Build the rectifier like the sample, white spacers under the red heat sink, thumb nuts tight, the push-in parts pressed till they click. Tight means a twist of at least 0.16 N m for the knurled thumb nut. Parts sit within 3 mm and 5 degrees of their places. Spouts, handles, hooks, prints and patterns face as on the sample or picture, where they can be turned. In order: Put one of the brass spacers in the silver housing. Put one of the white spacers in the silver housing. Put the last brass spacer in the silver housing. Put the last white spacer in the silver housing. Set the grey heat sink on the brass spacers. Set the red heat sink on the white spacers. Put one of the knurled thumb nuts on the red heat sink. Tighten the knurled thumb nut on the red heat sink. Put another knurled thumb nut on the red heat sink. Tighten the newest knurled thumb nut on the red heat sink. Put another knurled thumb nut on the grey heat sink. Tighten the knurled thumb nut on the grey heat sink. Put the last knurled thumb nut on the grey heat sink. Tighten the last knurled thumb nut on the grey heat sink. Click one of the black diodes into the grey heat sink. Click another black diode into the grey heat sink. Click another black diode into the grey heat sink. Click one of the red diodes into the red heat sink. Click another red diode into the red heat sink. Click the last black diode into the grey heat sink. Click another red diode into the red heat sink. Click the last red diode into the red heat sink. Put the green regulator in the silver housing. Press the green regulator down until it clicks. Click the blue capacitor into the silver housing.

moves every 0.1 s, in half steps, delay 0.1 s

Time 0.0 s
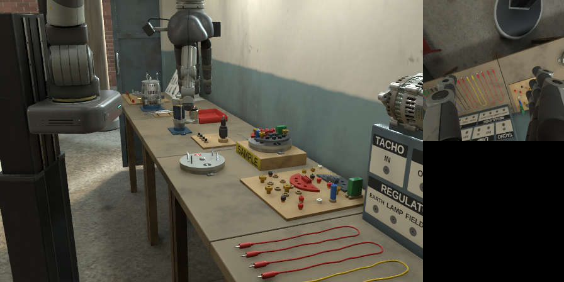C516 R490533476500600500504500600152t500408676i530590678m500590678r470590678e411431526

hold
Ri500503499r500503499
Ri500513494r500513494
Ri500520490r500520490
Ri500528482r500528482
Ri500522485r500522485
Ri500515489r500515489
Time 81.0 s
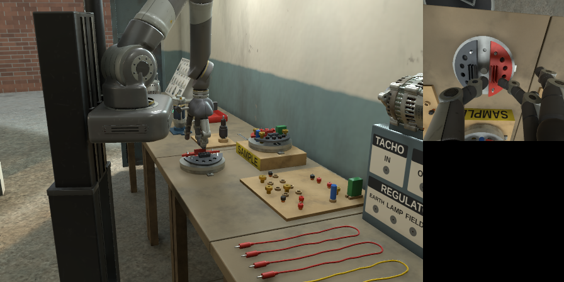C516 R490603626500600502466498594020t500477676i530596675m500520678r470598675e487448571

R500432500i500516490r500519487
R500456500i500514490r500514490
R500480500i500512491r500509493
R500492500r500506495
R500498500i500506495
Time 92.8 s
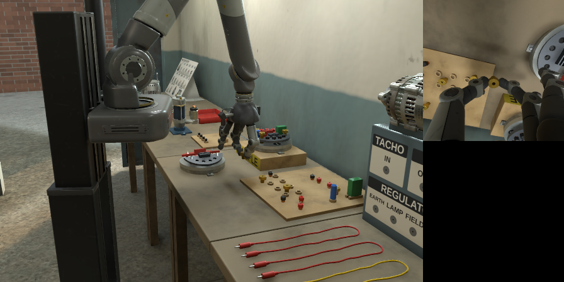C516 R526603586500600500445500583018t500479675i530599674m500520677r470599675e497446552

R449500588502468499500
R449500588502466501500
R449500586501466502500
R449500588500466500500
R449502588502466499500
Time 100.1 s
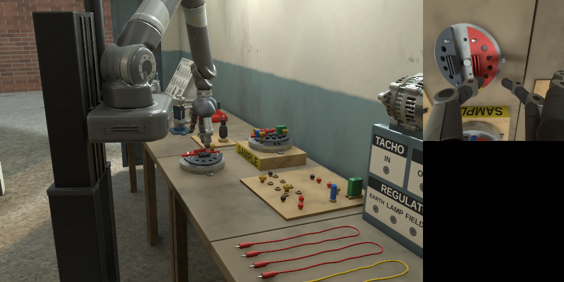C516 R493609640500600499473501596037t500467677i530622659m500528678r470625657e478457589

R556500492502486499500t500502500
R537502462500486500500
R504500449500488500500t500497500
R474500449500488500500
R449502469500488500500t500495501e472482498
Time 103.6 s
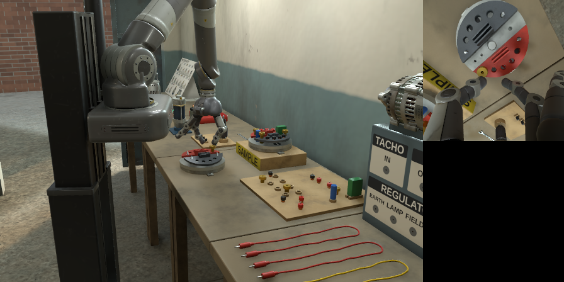C516 R497609637501600500409500541030t500474675i530623659m500528678r470625657e489457582

R515504479t500500501i500502498m500497501e509500489
R514512492t500505499i500501499m500493498r500498502e509506502
R505518496t500507499i500499500m500492498r500495504e505510511
R498514501t500502500i500503497m500499500r500501500e503508510
Rt500509497i500502498m500486496r500498502e501504502
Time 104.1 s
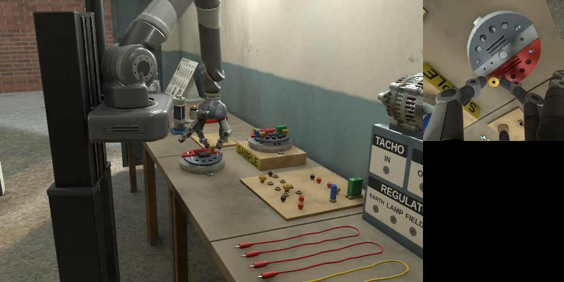C516 R500612631500600500408500538023t500475675i530620662m500521676r470622659e491458581

Rt500498501i500505496m500503502r500503498
Ri500505496
Rt500496501m500507502
Rm500504501
Rt500504500m500496500r500501499
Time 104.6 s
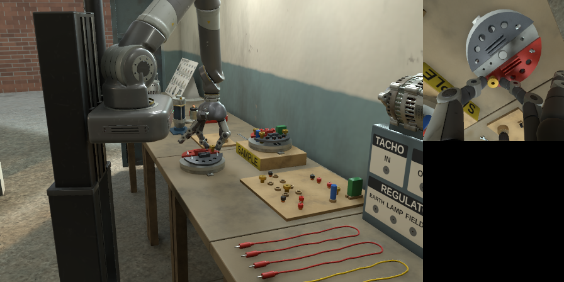C516 R500612631500600500408500538026t500474676i530623658m500523678r470624658e491458581

Ri500501499
Rm500494500
Rt500501500m500499500
Rt500509497i500498502m500486495r500499500
Rt500520491i500494505m500470485r500496503
Rt500528487i500493506m500460477r500493506
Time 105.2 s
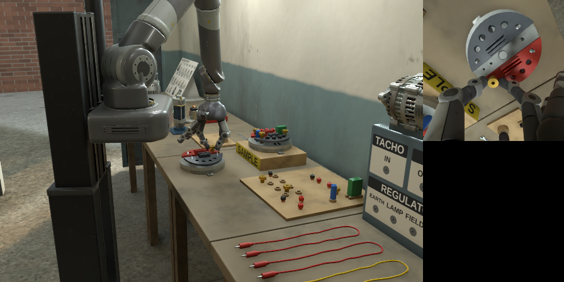C516 R500612631500600500408500538019t500477676i530625657m500519678r470623659e491458581

Rt500526488i500493506m500463480r500493505
Rt500526488i500492506m500463480r500495504
Ri500492506r500495503
Ri500492506r500494504
R500498500499504498500t500525489i500492505
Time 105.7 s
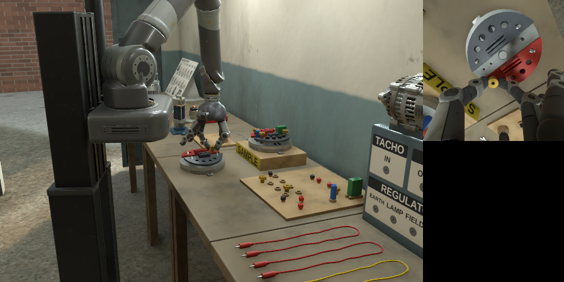C516 R500612631500600500408500539015t500479675i530613666m500517677r470612668e491458581

R500498500499528498500m500464481r500494504
R500498500500554500500i500497502
R499498498500566500500i500496502
R499498498500568500500i500496502r500499500
R499498498500568500500t500524489i500497501
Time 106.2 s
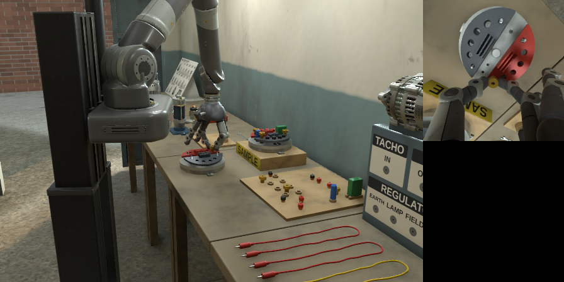C516 R500612631500600500431500573015t500479675i530604672m500517677r470604673e487457584

R499498498500566500500i500497501m500465481
R499498498500566500500i500496502r500497502
R500498500499566498500i500495502m500465482r500495502
R500498500499568498500i500495502m500464481r500496502
R500498500500568500500
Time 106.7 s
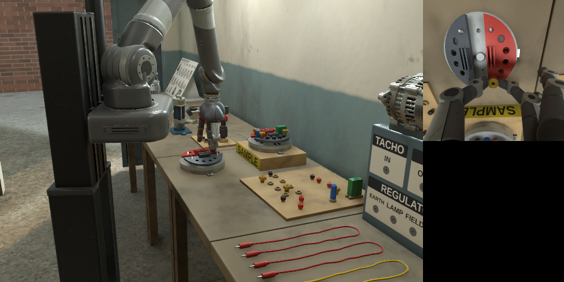C516 R500612631500600500489500599016t500479675i530598675m500518677r470600674e480456587

R500498500500568500500i500498501r500497501
R500498500500564500500
R500498500500540500500
R500500500500498500500r500498501
hold
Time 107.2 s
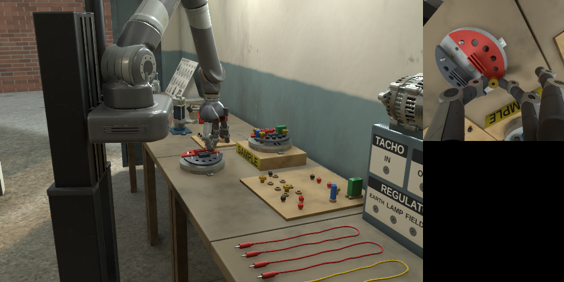C516 R500612631500600500536500593016t500479675i530595676m500518677r470596676e477456589

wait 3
Rt500522491m500467484
Rt500510496m500484494
Rt500499500m500500501
Rt500498500m500501500
Rt500498500m500503500
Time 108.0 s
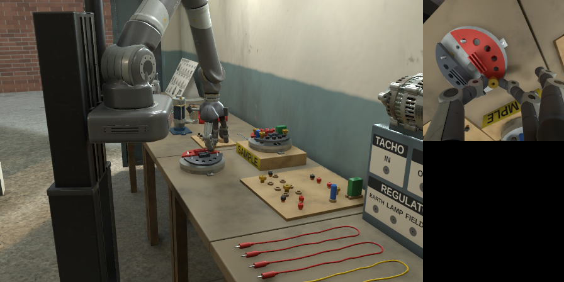C516 R500612631500600500532500595019t500477675i530595676m500519678r470595676e477456589

Rt500498500m500503499
hold
Rt500498500
Rt500499500i500507497m500502500r500507497
Ri500517491r500517491
R499498498500498500500i500519489r500517490
R499498498500482500500t500499500i500516489m500501500r500516490
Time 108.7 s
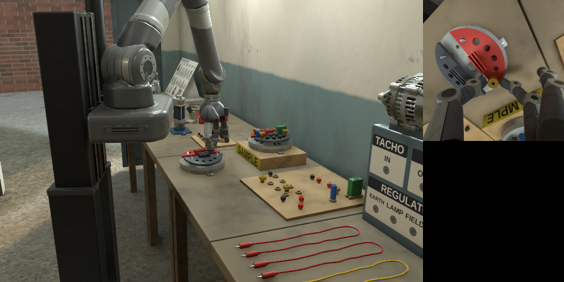C516 R500612631500600500532500595026t500474676i530605671m500524677r470605671e477456589

R500500500500458500500i500513490r500513490
R500500500500444500500i500511492r500512491
R500500500500442500500i500508493r500507493
R500500500500460500500r500508493
R502498499i500502498r500505496
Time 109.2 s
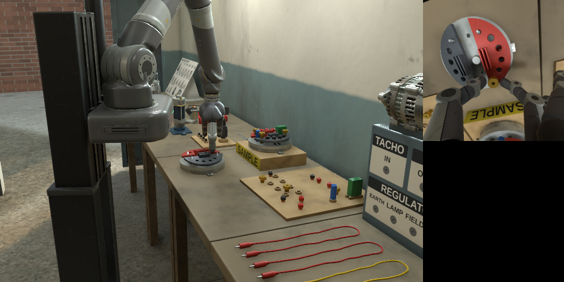C516 R500612631500600500493500600028t500473676i530623659m500524677r470620661e481456587

Rr500505496
Rr500502498
Rt500504500m500496500
hold
Rt500504500
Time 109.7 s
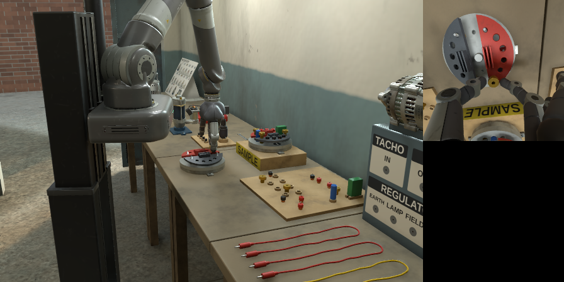C516 R500612631500600500487500599027t500473676i530625657m500524677r470623658e482456586

Rt500504500m500496500r500502498
Rt500510497i500498502m500485495r500501499
Rt500525488i500496504m500462480r500498502
Rt500538479i500493506m500447463r500494505
Rt500535481i500492506m500451467r500491507
Rt500533483i500492506m500452470r500491507
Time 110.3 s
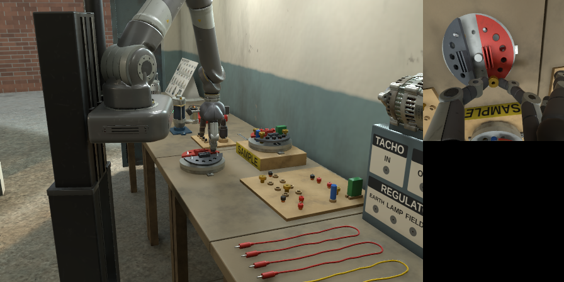C516 R500612631500600500488500599016t500479675i530620661m500518677r470618663e482457586

Rt500532484i500492506m500454472r500494504
R500498500500498500500t500531484i500492505r500497502
R500498500500506500500t500530485i500492505m500455473
R500498500500534500500i500492505m500456474r500501499
R500498500500556500500i500492505
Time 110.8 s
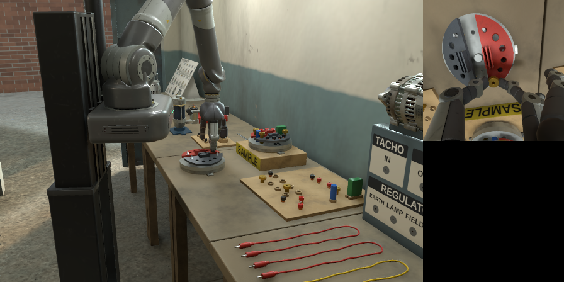C516 R500612631500600500490500600015t500479675i530609669m500518677r470606671e482456586

R498498501500566500500i500492505m500457475
R500498500500560500500t500529486i500491504m500458475
R500498500500532500500
R500500500500492500500
hold
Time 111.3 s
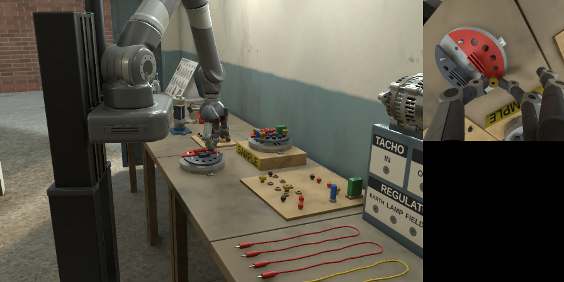C516 R500612631500600500537500593016t500479675i530596675m500518677r470603673e477456588

hold
hold
hold
R500500500500510500500
R500500500500518500500
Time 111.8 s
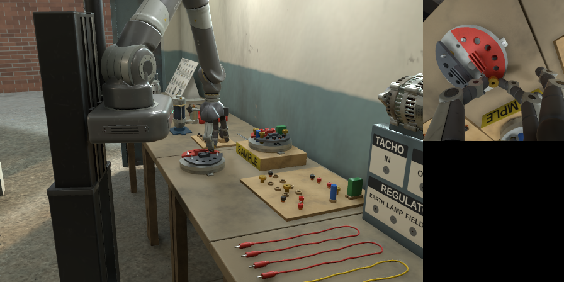C516 R500612631500600501531500595015t500479675i530595676m500518677r470603673e478456588

R500500500500514500500
Rt500522490i500499501m500467483r500504498
Rt500508497i500500501m500488496r500501499
Rt500499500i500500499m500501500r500499500
Rt500498500i500500499m500502500r500499501
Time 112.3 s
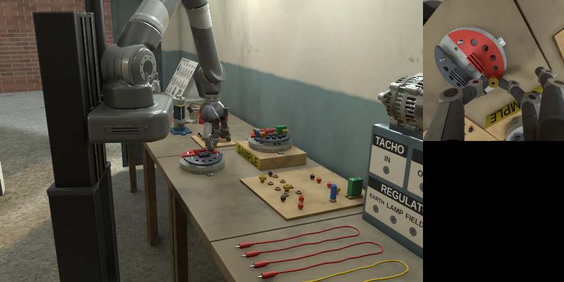C516 R500612631500600501538499593017t500478675i530595676m500519677r470604673e478456588

R500500500t500497500m500503500r500496502
Rt500497500i500501500
Ri500504499m500503500r500501500
Rt500498500m500502500r500502499
Ri500512494m500502500r500510494
Ri500516491m500502500r500514491
Rt500499501i500516490m500502501r500516488
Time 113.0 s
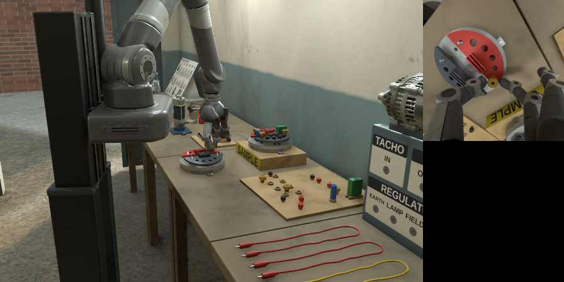C516 R500612631500600501539500592027t500474675i530600673m500523677r470604673e477456589

Ri500515489m500502501r500513490
R500496500t500499501i500512491r500509492
R500476500t500499500r500509493
R503454495500502500500i500504496r500505496
R519442473500506500500i500501499r500505496
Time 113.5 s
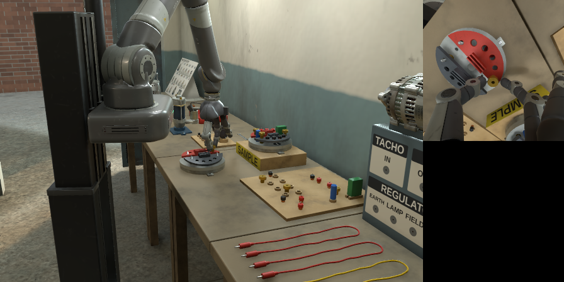C516 R500610631500600501539500592030t500472676i530623658m500526678r470619662e477455587

R538444451500514500500i500501499r500503497
R551460435498520501500i500504496
R559478426498522501500i500504496r500502498
R564492420500522500500
R565498418500524500500i500504496r500504496
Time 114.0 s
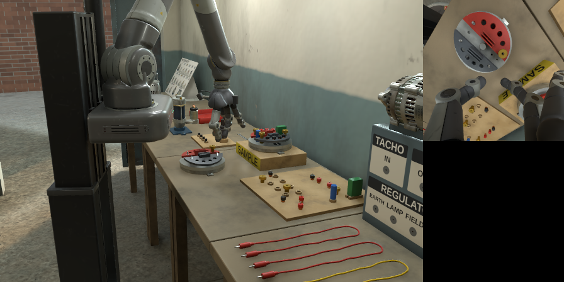C516 R511597617500600500551500586031t500472676i530622659m500526678r470622660e478446574

R563500418498524501500
R564500420498524501500
R564500420500524500500
R563500418500524500500r500503497
R563500418498524501500
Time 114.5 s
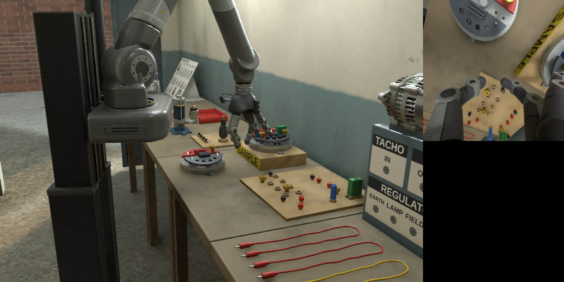C516 R529597594500600501570500572031t500472676i530622660m500526678r470622660e486444564

R564500420498524501500r500503497
R564500420499522498500
R563502418499522498500
R563510418500524500500r500503497e536516481
R563522423500524500500e543524483
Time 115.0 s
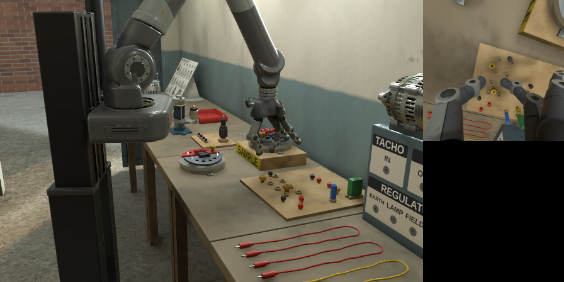C516 R547597572500600500584500554031t500472676i530622660m500526678r470621660e495446555

R555540431498520499500
R547554440498516499500r500503497
R529556464499510498500
R511548486r500503497
R501528498r500503497
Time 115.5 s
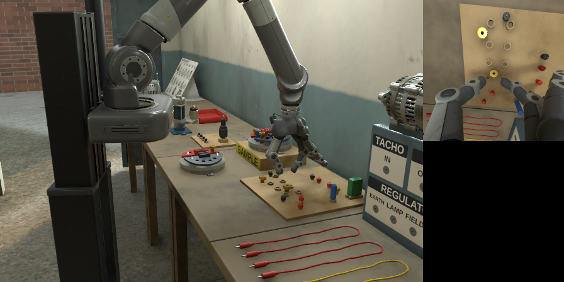C516 R561609554499600500592501538031t500472676i530622660m500526678r470619662e509456551

R498512501500500500500r500503497
R500504500r500507494
hold
hold
Rr500503497
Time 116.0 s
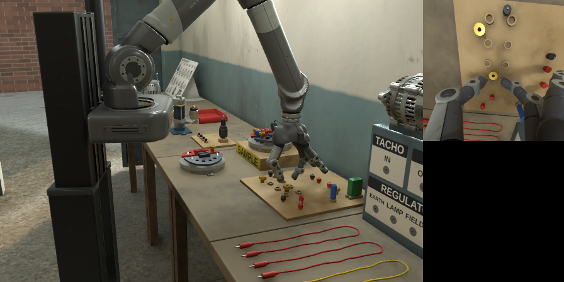C516 R561613554499600500592501538031t500472676i530622660m500526678r470623659e512459551

R498502501
R498512501501500498500
R498524501
R498528501
R499526502
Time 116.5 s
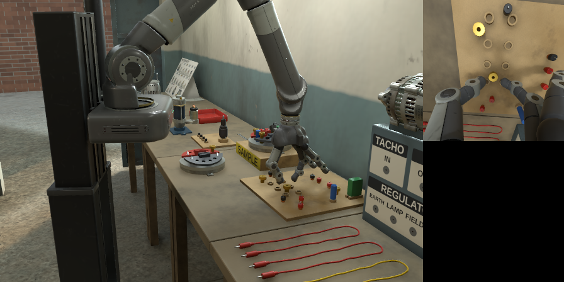C516 R561616554500600500592500538031t500472676i530622660m500526678r470624657e514460551

R500522500
R499518498t500504500i500503497m500496500
R500510500t500505500m500495500
R501504502m500495500
Rt500505500m500495500
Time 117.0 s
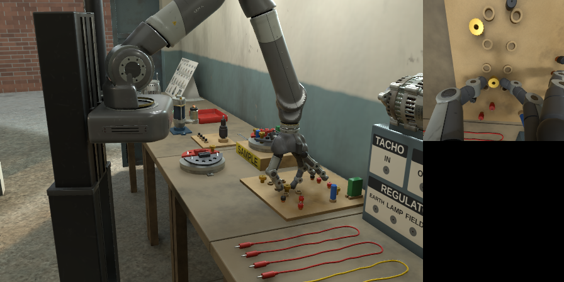C516 R561622554500600500592500538026t500474676i530621660m500523678r470625657e517464551

R500500500t500505500m500495500
Rt500502500m500495500
Rt500503499i500503497m500495498r500499501
R500496500t500506497i500499500m500489495r500493506
R498476501t500509496i500496503m500485493
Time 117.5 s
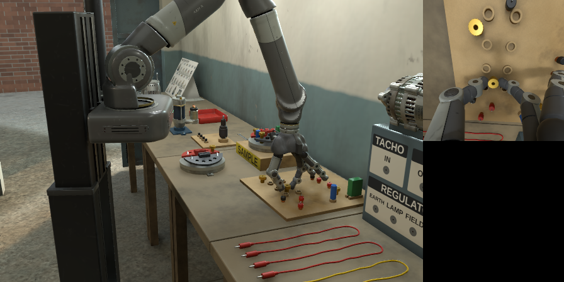C516 R561622555500600500592499538019t500477676i530620661m500519679r470624657e517464551

R495454504500496500500i500494505m500486494r500492506
R481438514500484500500t500510497i500495504m500486495r500492506
R466434525500474500500i500496503r500492506
R458446533500470500500r500492505
R455464537498466501500i500497502r500492505
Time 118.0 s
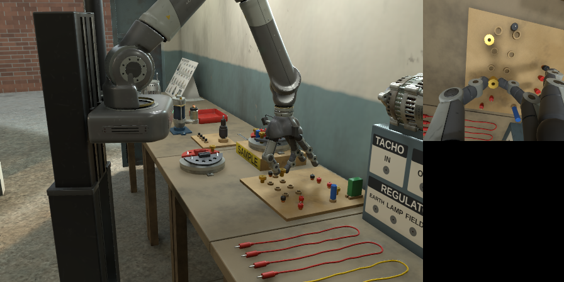C516 R556607559501600501586499551017t500478675i530611668m500519678r470612667e508454550

R455480537498464501500r500492505
R455490538501464502500r500492505
R455496537501464502500i500499500r500492505
R455498537501464502500
R453500537500466500500i500497501
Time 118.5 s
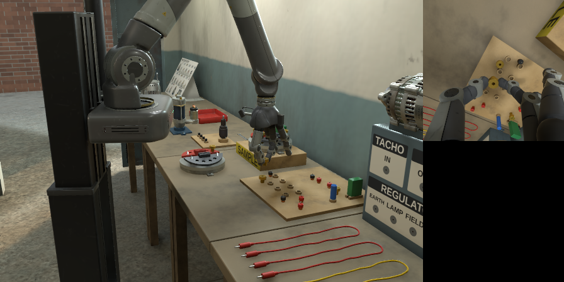C516 R543603569501600500563499577017t500478676i530607670m500519678r470600674e499447552

R453500537500466500500i500494503r500499500
R453500537501466502500i500493504
R455500537501466502500i500493504
R455500537500464500500i500494503r500498501
R452500535500464500500
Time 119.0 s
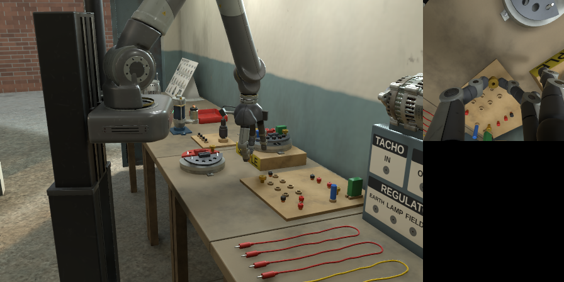C516 R530603579500600501534499594017t500478676i530599675m500519678r470598675e494445555

R455498537500464500500
R455498537501466502500i500498501r500498501
R455500537501466502500
R453500537500464500500
R453500537500466500500
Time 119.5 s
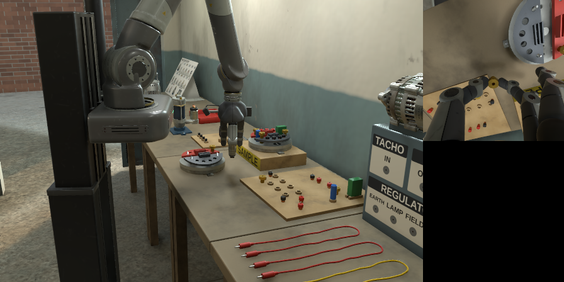C516 R517603590500600500499500600017t500478676i530596676m500519678r470595676e489444559

R453500537500466500500
R454500535500464500500
R455500537502464501500
R455500537502466501500
R455500537500466500500
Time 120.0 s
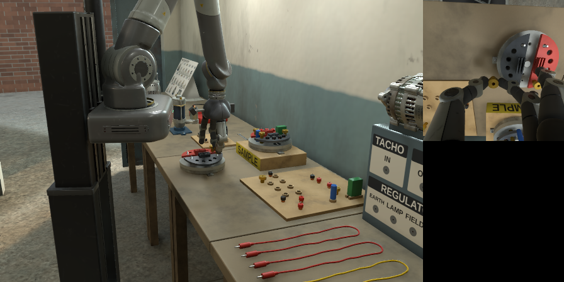C516 R502603601500600501462499593017t500478676i530595676m500519678r470595677e484444565

R455498537500464500500
R455498537500464500500
R455500537500466500500
R455500537500466500500e480504523
R453500537501464502500e482504522
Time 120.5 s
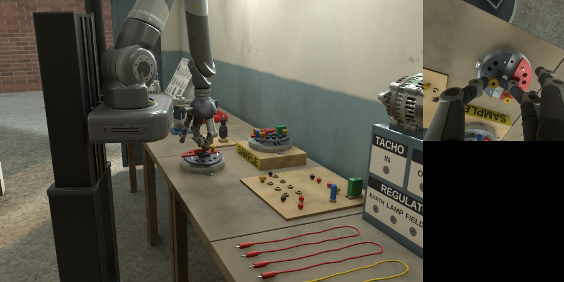C516 R489603612500600500433500574017t500478676i530595676m500519678r470595677e479444571

R452500535501464502500e485504521
R455502537500466500500e487506520
R458506533500468500500
R466510527500474500500
R479514519502482499500
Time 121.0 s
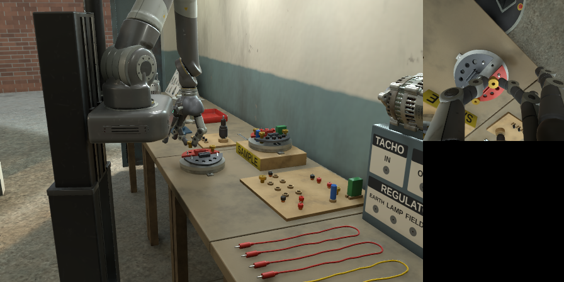C516 R477605621500600500413500550017t500478676i530595676m500519678r470595677e475447577

R488514508
R496508501501498502500
hold
hold
hold
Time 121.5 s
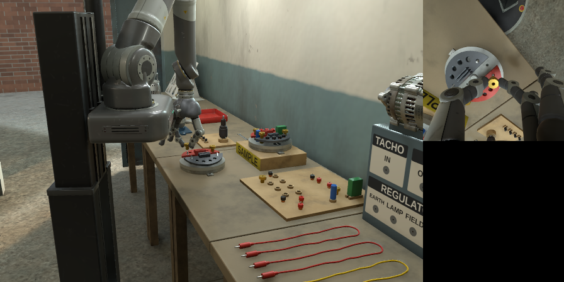C516 R476607622499600500411499546017t500478676i530595676m500519678r470595677e476448579

hold
R502504499499500498500
R502508499
R500510500
R500512500
R500512500
